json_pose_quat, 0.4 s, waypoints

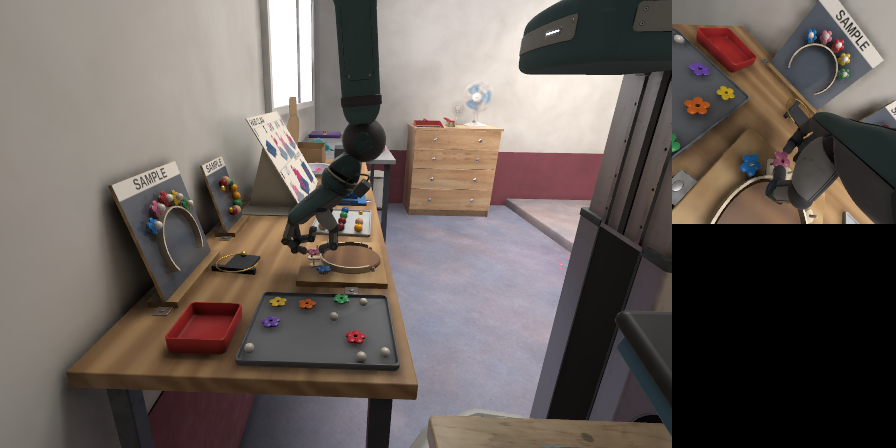R 487 34 34, -11 -4 -99, 99 10 -11, 11, tips 17 28 106, 18 64 107, 6 43 70. Base. Camera 340 659 327, 15 -93 -34, -99 -17 1
{"arm": {"position": [0.487, 0.034, 0.034], "rotation": [0.025, -0.669, -0.741, 0.052], "gripper": 0.011, "thumb": [0.017, 0.028, 0.106], "index": [0.018, 0.064, 0.107], "middle": [0.006, 0.043, 0.070]}, "base": [0.000, 0.000, 0.000]}

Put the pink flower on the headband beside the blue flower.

{"arm": {"position": [0.487, 0.035, 0.030], "rotation": [0.025, -0.668, -0.742, 0.053], "gripper": 0.009, "index": [0.018, 0.062, 0.108]}}
